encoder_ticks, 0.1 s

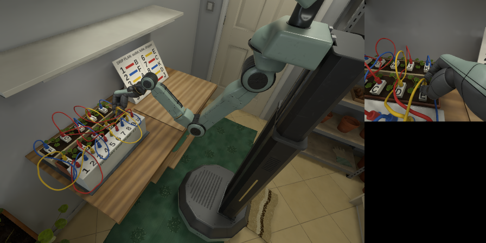R joints -10 21 112 12 -88 36, 669 192 936, 7 54 -84, 98 -18 -3, 0, tips 18 43 148, 23 67 150, 8 54 76, -13 52 68. Torso joints 570. Base. Camera 84 674 1613, 27 -64 -72, -88 -46 9
1940,2282,3326,2185,1049,2460,0,18,43,148,23,67,150,8,54,76,-13,52,68,570,0,0,2048

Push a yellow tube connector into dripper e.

1940,2274,3307,2184,1061,2456,0,25,85,126,31,24,125,8,53,76,-13,52,68,569,0,0,2048
